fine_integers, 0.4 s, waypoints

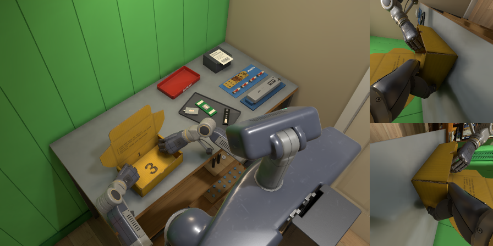R 541 -70 22, 71 1 -71, -5 100 -3, 5, tips 12 39 123, 21 58 124, 5 59 125, -13 59 122, -27 58 110. L 524 159 32, 64 -5 -77, -2 100 -8, 12, tips 14 -36 123, 21 -64 125, 4 -62 124, -12 -61 122, -27 -63 109. Base. Camera -107 391 1147, 48 -42 -77, -67 -74 -1
54056,-7024,2210,-666,23568,-103,474,1167,3864,12257,2103,5796,12413,455,5879,12467,-1271,5892,12242,-2735,5819,10969,52435,15933,3158,-614,24503,-937,1235,1412,-3557,12292,2133,-6357,12472,443,-6228,12385,-1240,-6100,12170,-2744,-6254,10929,0,0,0

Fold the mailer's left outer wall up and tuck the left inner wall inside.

54065,-7040,1850,-687,23652,-87,32,1615,5505,11643,2028,5057,12220,468,5559,12348,-1254,5726,12188,-2724,5760,10955,52577,16078,1624,-603,23840,-772,30,1903,-4963,11789,2084,-5507,12253,442,-5869,12279,-1244,-5789,12124,-2744,-6054,10929,3,-17,0
